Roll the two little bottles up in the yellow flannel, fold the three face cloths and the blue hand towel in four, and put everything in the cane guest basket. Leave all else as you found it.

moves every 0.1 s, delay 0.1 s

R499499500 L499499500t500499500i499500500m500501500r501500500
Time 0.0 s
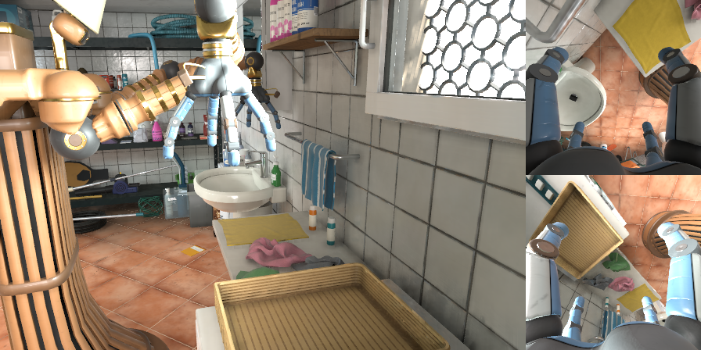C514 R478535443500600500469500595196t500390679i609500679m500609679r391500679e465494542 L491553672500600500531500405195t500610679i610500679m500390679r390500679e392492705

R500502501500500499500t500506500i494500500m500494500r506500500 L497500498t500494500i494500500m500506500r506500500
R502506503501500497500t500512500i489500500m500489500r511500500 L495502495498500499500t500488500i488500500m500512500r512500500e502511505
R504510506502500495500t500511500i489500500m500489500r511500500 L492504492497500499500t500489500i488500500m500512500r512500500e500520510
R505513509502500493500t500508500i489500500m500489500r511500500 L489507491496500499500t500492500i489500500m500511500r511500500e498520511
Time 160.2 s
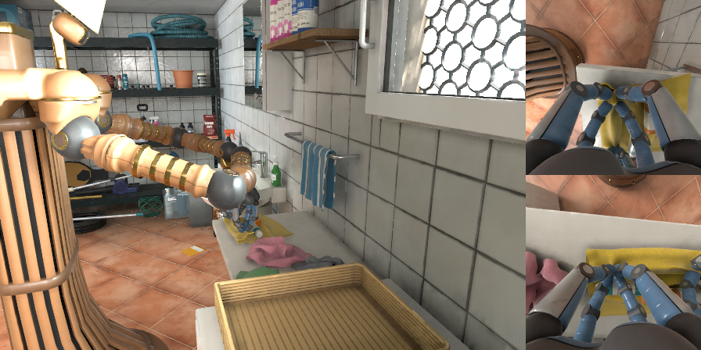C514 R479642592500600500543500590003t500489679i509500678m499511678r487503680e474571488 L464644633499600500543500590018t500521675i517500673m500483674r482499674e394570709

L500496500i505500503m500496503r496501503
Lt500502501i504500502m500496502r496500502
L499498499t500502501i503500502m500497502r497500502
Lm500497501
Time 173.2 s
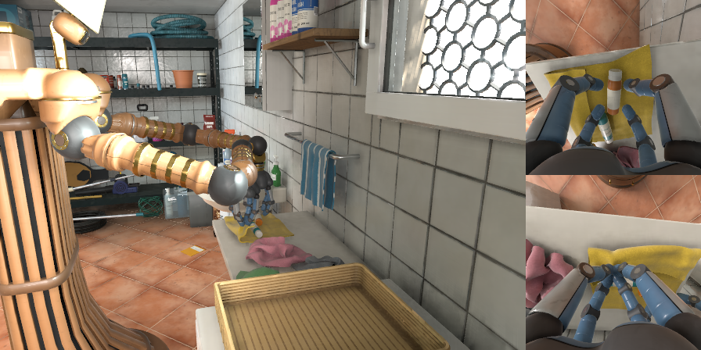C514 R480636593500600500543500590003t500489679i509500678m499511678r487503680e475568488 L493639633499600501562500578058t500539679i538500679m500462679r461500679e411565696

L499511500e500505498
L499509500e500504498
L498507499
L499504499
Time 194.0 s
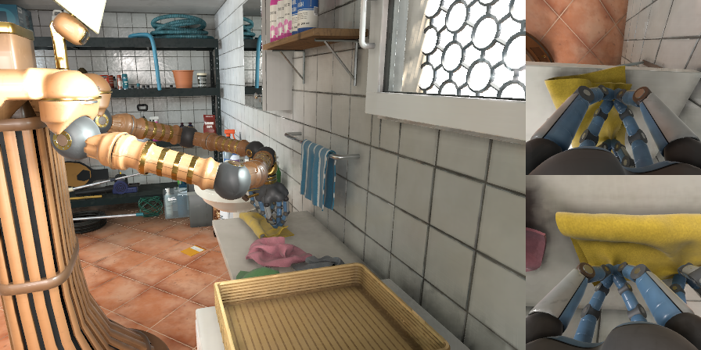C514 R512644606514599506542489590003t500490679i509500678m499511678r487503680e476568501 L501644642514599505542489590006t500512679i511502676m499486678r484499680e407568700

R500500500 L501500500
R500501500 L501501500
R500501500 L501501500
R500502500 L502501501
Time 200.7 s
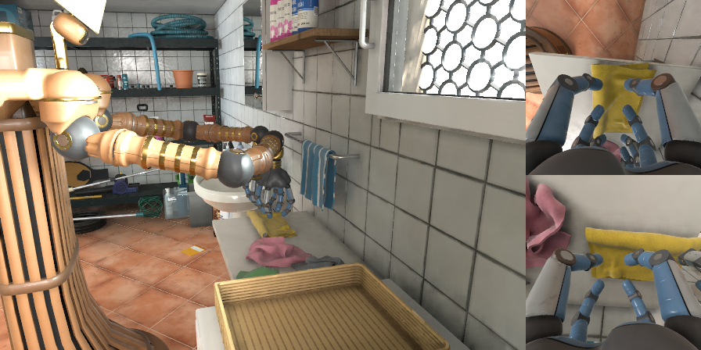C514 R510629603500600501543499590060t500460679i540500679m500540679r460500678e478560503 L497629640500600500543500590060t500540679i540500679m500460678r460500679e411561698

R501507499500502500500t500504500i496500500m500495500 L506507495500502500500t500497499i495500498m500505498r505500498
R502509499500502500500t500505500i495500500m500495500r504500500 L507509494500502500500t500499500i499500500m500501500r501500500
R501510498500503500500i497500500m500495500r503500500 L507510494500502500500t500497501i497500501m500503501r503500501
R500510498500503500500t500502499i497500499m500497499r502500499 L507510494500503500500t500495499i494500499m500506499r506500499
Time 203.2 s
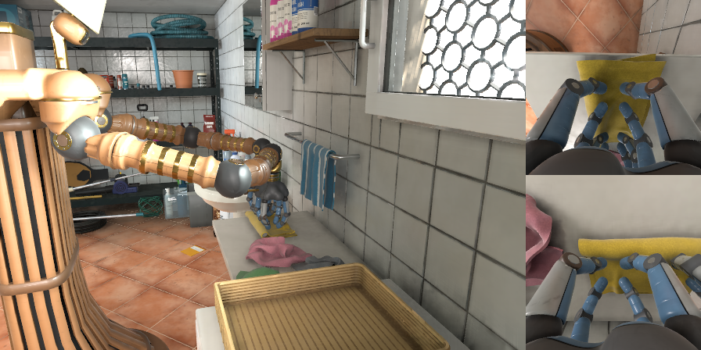C514 R507641601500600500549500587040t500470679i529500678m500529679r471500678e477567501 L498641635500600500549500587040t500530678i530500679m500470679r470500679e412566695

R492497498 L492497498
R493497498 L492497498m499500500
R492497498 L492498498
R492498497 L492498498
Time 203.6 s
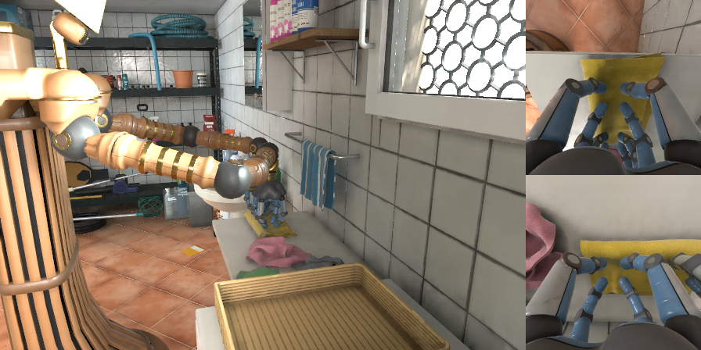C514 R504640600500600500549500587040t500470679i529500678m500529679r471500678e476567499 L495640634500600500549500587040t500530678i530500679m500470679r470500679e411567696

R492498497 L492498498
R492498498 L492498497m501500500
R492499498 L492499497
R492499497 L492499498
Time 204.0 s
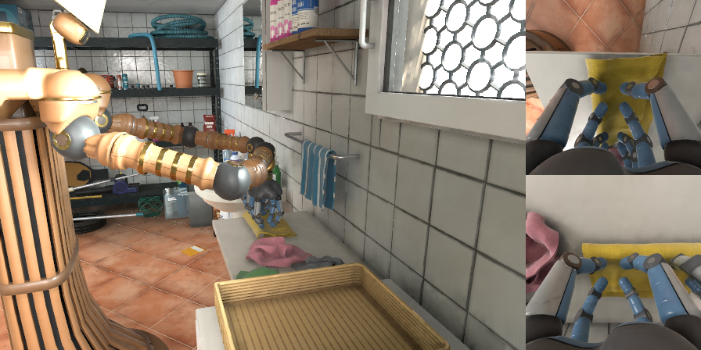C514 R501639599500600500549500587040t500470679i529500678m500529679r471500678e476568497 L492639633500600500549500587040t500530678i530500679m500470679r470500679e409567697

R492499497 L491500498
R491500498 L491500498
R491500498 L492500498
R492500498e500500499 L492500497
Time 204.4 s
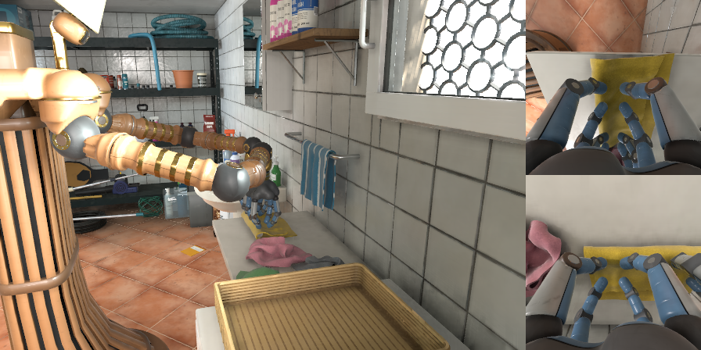C514 R498639599500600500549500587040t500470679i529500678m500529679r471500678e476569496 L489639632500600500549500587040t500530678i530500679m500470679r470500679e408568699

R492500498e500500499 L492501497
R492501497e500501499 L492501498
R492501497 L492501498
R492501498 L492502498
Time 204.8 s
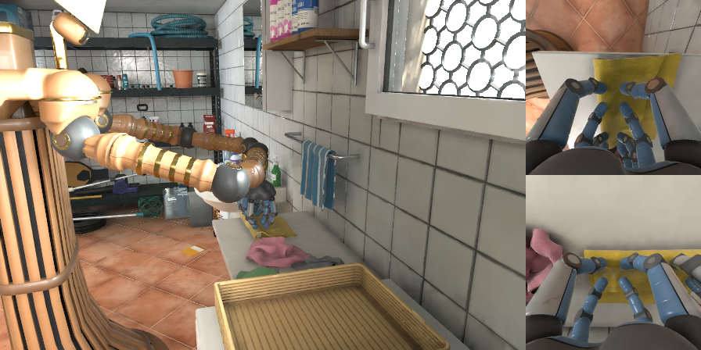C514 R495640598500600500549500587040t500470679i529500678m500529679r471500678e476569495 L486640631500600500549500587039t500530678i530500679m500471678r470500679e407569700

R493502498 L492503498m500498501
R493502498 L492503498
R493502498i500500501 L493503498e500499500
R493502498 L494504498e501499499
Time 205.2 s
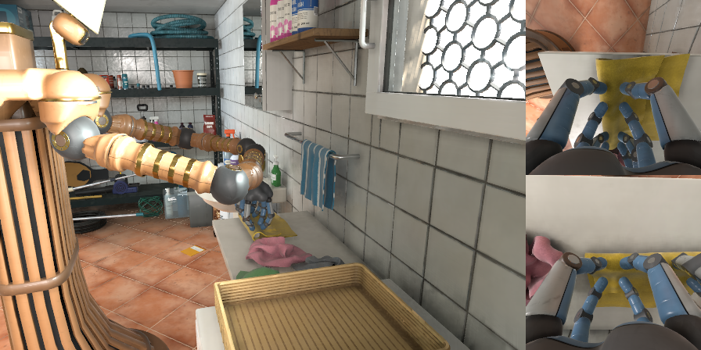C514 R491641597500600500549500587040t500470679i529500678m500529679r471500678e475570493 L482641631500600500549500587039t500530678i530500679m501471678r470500679e405569701

Ri501500501 Lm499498502e501500499
R498500499 L498501499
Lm499499501
hold
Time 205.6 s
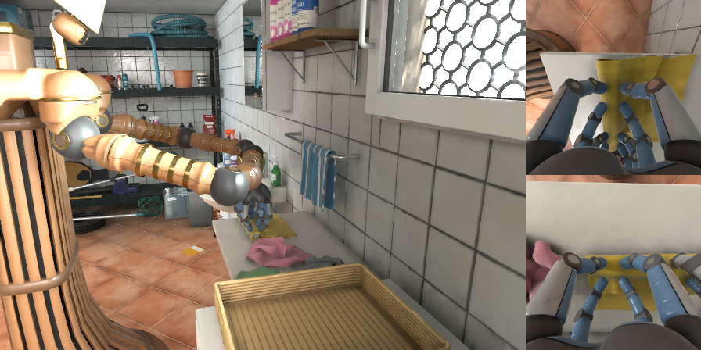C514 R490641596500600500549500587040t500470679i530500679m500529679r471500678e475570493 L481641630500600500549500587041t500530678i530500679m500469680r470500679e405569701

Lm499500500
R499500500i500500499
R497500499 L497500499m499500499
R495500499 L495500498m500501499
R494498498 L494499498
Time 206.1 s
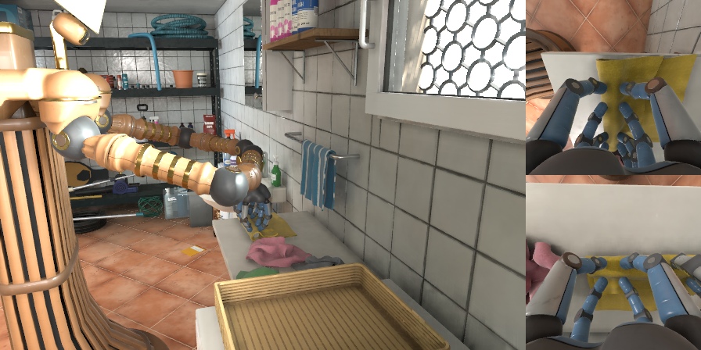C514 R489642596500600500549500587040t500470679i530500678m500529679r471500678e475570493 L480642630500600500549500587041t500530678i530500679m500470679r470500679e404569701

R494497498 L494497498
R494497498 L493497498
R493497498 L493497498
R492497498 L493497498
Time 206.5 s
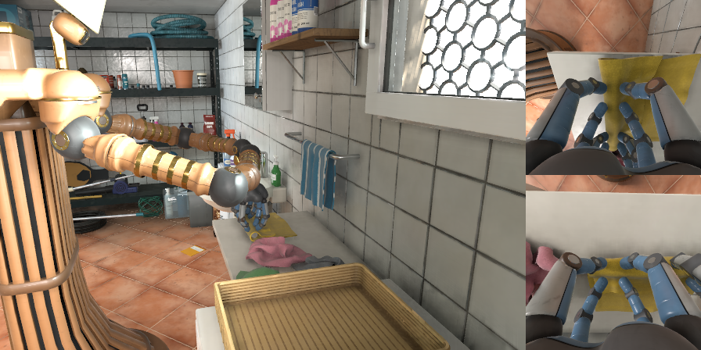C514 R487641596500600500549500587040t500470679i530500678m500529679r471500678e475571492 L477641629500600500549500587040t500530678i530500679m500470679r470500679e403570702

R493497498 L493497498
R493498497 L492497498
R492498497 L492498498
R492498498 L492498497
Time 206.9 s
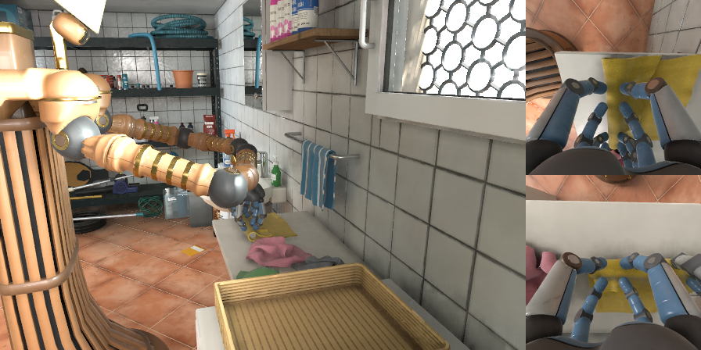C514 R484640595500600501549500587040t500470679i530500678m500529679r471500678e474571490 L475640629500600500549500587040t500530678i530500679m500470679r470500679e402570703

R492498498 L492498497
R492499498 L492499498
R492499498 L492499498
R492499497e500499499 L492499498
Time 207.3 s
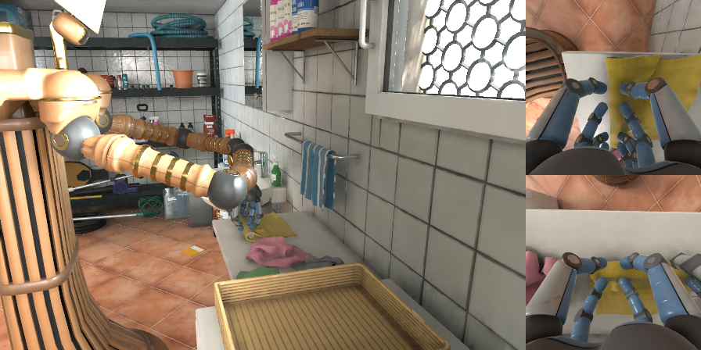C514 R481639594500600500549500587040t500470679i530500678m500529679r471500678e474571490 L472639628500600500549500587040t500530678i530500679m500470679r470500679e401570704

R492499497e500499498 L492499498
R492500498 L493499498
R492500498 L493500498
R493500497 L492501498
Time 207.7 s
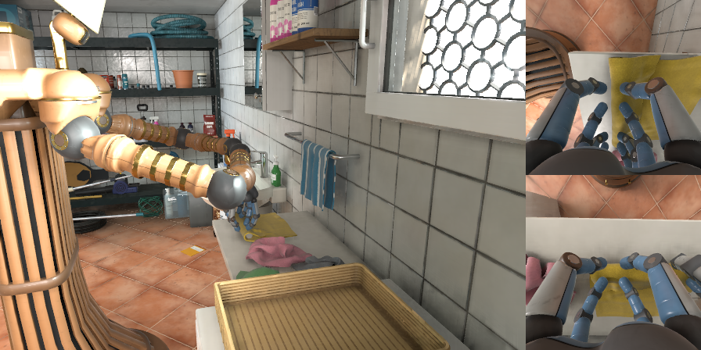C514 R478639593500600500549500587040t500470679i530500678m500529679r471500678e474571489 L469639627500600500549500587040t500530678i530500679m500470679r470500679e400571705

R493501497 L492501497
R492501498 L492501497
R492501498 L492501498
R492501498 L493501498
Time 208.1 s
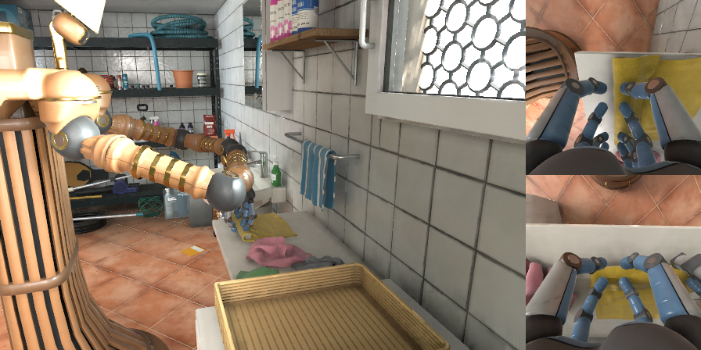C514 R474640592500600500549500587040t500470679i530500678m500529679r471500678e473573488 L465640626500600500549500587040t500530678i530500679m500470679r471500678e398572706

R492502498 L493502498
R493502498m500501501 L492503498t500500501
R493502498 L493503497r498500501
R493503498m500502501 L493502497
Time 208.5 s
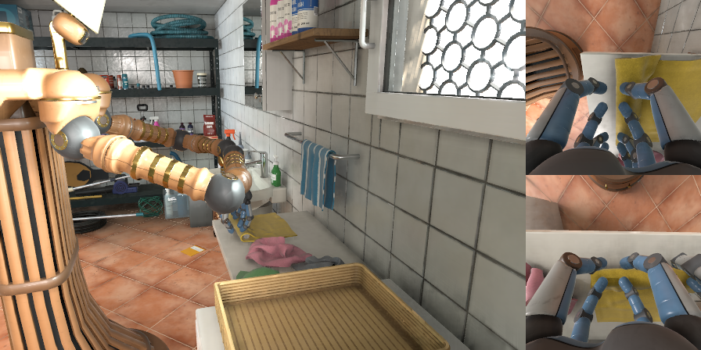C514 R472641591500600501549500587039t500470679i530500678m500529679r471500678e473574487 L462641625500600500549500587040t500530679i530500679m500470679r471500678e397573706

R493503498 L493503498
R494502498 L494503498
R494502498 L495503498r497500501
Re501498501 L496501499
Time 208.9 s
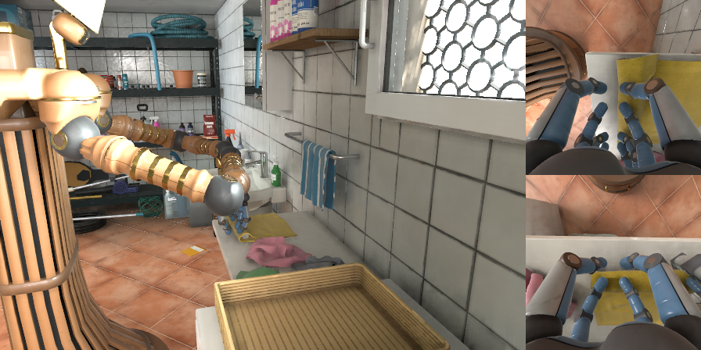C514 R469642591500600500549500587041t500470679i530500678m500530679r471500678e472575486 L460642624500600500549500587040t500530679i530500679m500470679r470500679e396574707

Rm500499500 L498500499
hold
Lt500500499
hold
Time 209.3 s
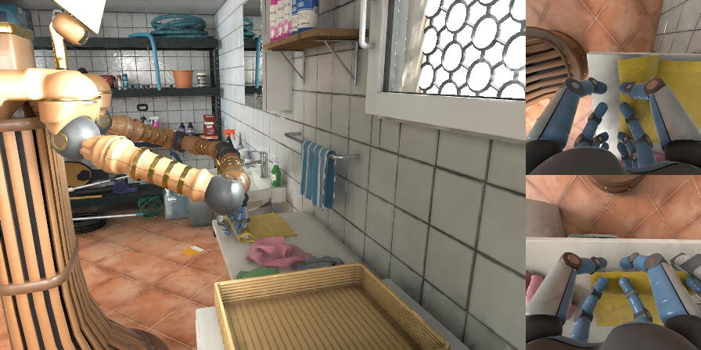C514 R469642591500600500549500587040t500470679i530500678m500529679r471500678e473574486 L459642624500600500549500587040t500530679i530500679m500470679r469500679e396574707

Lr500501500
L499499500
R498496499 L498496500
R497493499 L498492499
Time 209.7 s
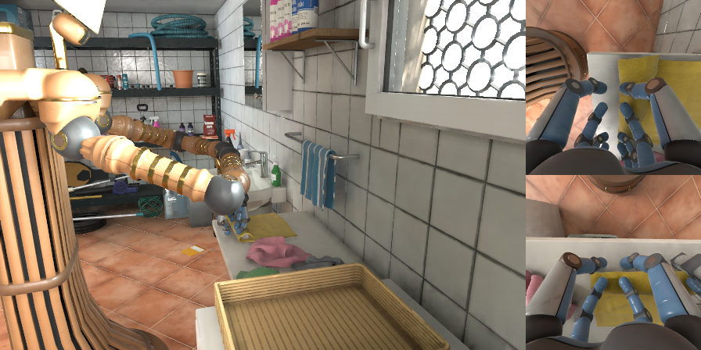C514 R468642591500600500549500587040t500470679i530500678m500529679r471500678e473574486 L459642624500600500549500587040t500530678i530500679m500470679r469500679e396574707

R501491500 L501491500r501500500
R506491502 L506491501
R510493503 L511493502
R513494503 L513495503
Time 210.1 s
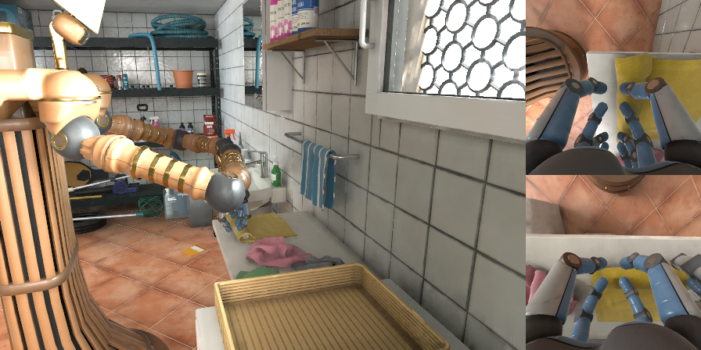C514 R471638591500600500549500587040t500470679i530500678m500529679r471500678e473572487 L462638625500600500549500587040t500530678i530500679m500470679r470501679e397572706

R513496503 L512497504e507493497
R511499503 L510499503
R507504502 L506503502
R502506500 L503506500
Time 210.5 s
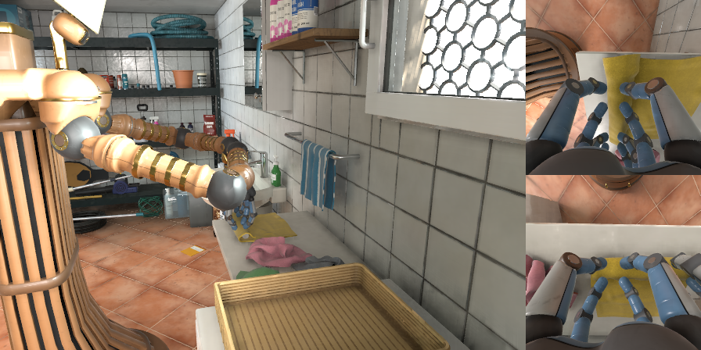C514 R476638593499600500549500587040t500470679i530500678m500529679r471500678e474572488 L467639626499600500549500587040t500530678i530500679m500470679r470501679e399571705

R500504500
R499501499 Lr500499500
R496500498 L496499499
R493499498m500501499 L493499498
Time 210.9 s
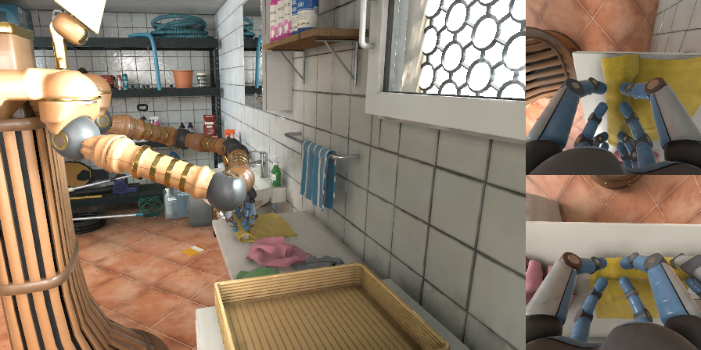C514 R476640593500600500549500587040t500470679i530500678m500529679r471500678e474572488 L467639626500600500549500587040t500530678i530500679m500470679r470500679e399571705

R492499498 L491499498
R492499498m500501500 L491499498
R491499498e500499500 L492499498r500499500
R491499498e500499499 L492500497
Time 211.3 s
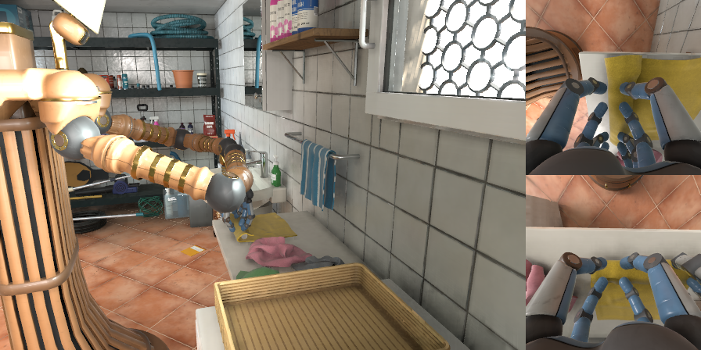C514 R473639592500600500549500587040t500470679i530500678m500530678r471500678e473573487 L464639626500600500549500587040t500530678i530500679m500470679r471500679e398572706

R492499497e500500499 L492500497
R492500497 L492500498
L495500498r499500500
hold
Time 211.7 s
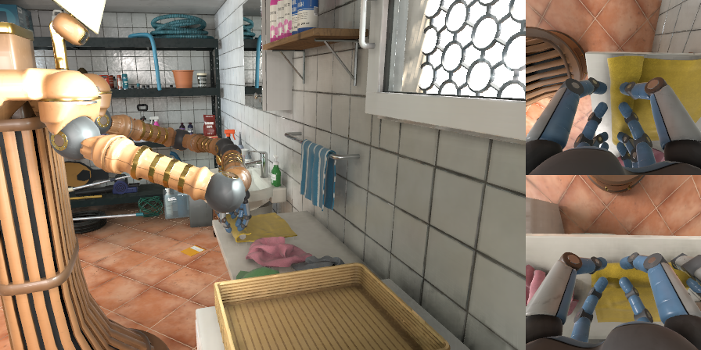C514 R470639591500600501549500587040t500470679i530500678m500530679r471500678e473573486 L461639625500600500549500587040t500530678i530500679m500470679r471500679e397572707

hold
hold
R499497499t500494500i506500500m500506500r494500500 L499497501t500506500i506500500m500494500r492500500
R500496498m500508500 L499496502r491500500
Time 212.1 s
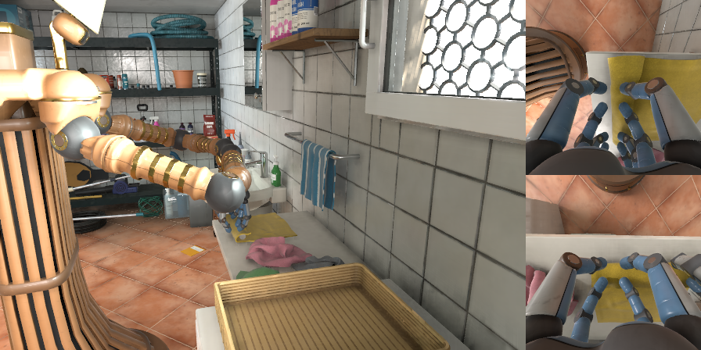C514 R470639591500600500549500587043t500469679i531500678m500531679r470500678e473573486 L461639625500600500549500587042t500531678i531500679m500469679r469500678e397572707

R503496498m500506500 L501497502
R505498499m500502500 L504498502m500498500r498500500
R506501500 L506500502
R505502501 L505502502r502500501
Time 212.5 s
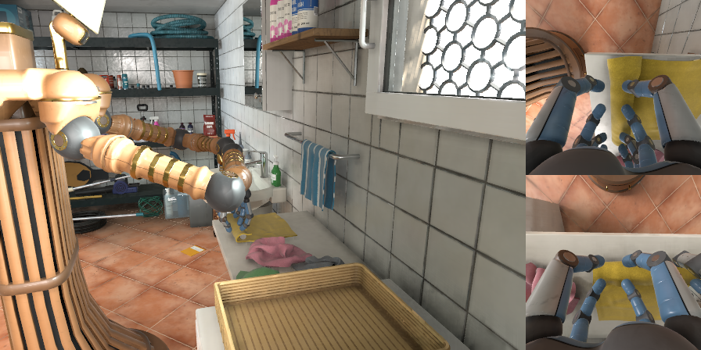C514 R472639590500600500549500587053t500464679i536500678m500537679r465500678e473572486 L462639626500600500549500587052t500535678i535500679m500464679r463500678e397572707

R503502501 L502503501
R501502501 L501502500r501500500
R502501501500500502500 L503501501500500502500
R505500501499500504500 L505501501499500505500
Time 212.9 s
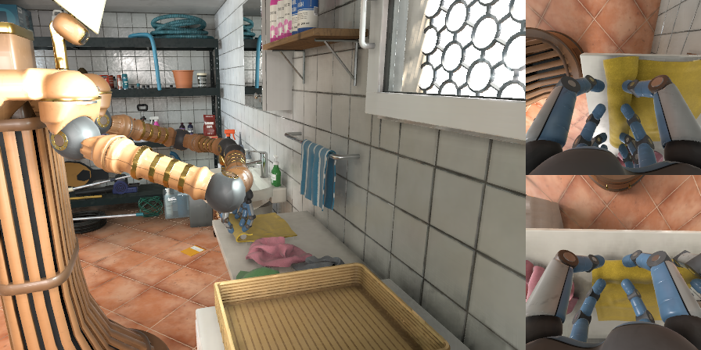C514 R473640591498600500549501587052t500464679i536500678m500536678r465500678e473573487 L464640626498600500549501587052t500535678i536500679m500464679r465500679e398572706

R507501501498500505500 L507501502499500506500
R507502502498500506500 L507501502499500505500r500501500
R506501502499500506500m500500501 L506501501498500505500
R506501501499500505500 L506501501498500505500
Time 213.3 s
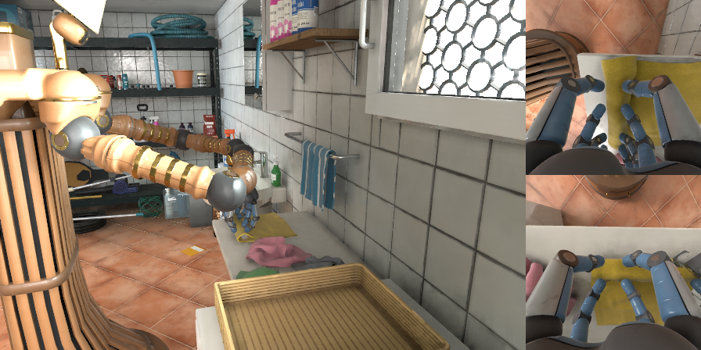C514 R476640592491600498549506587052t500464679i536500678m500536678r465500678e474573489 L467640627491600498549506587052t500535678i536500679m500464679r465500678e400572704

R506502501498500505500 L506501502499500506500t500500501r499500501
R505502502498500505500 L506502501499500505500
R503500501
R501499500500500501500 L500500500500500501500
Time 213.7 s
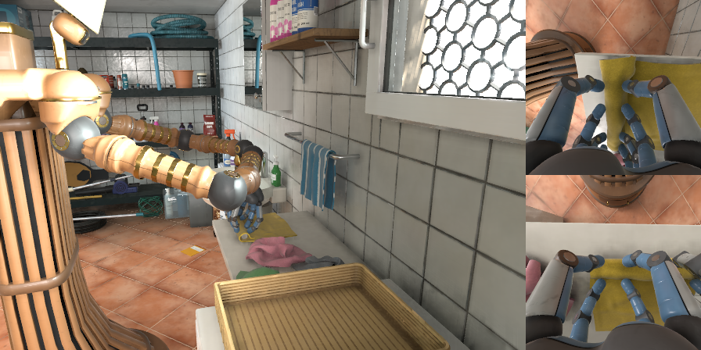C514 R479641593483598496548512587052t500464679i536500678m500536679r465500678e474573492 L469641628483598496548512587052t500536679i536500679m500464679r464500679e404572701

R499499499 Lr501500500
hold
hold
hold
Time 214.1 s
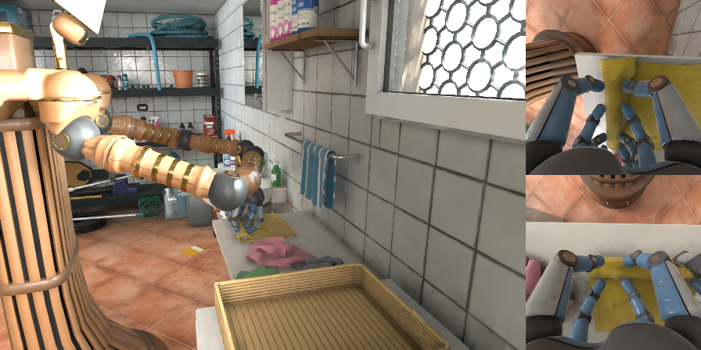C514 R479641592483598496548512587052t500464679i536500678m500536679r465500678e474573492 L469641628482598496548512587052t500535679i536500679m500464679r464500679e404572701

hold
hold
hold
R501501500499500502500 L500501500499500502500
R502503500499500505500 L502502501498500505500
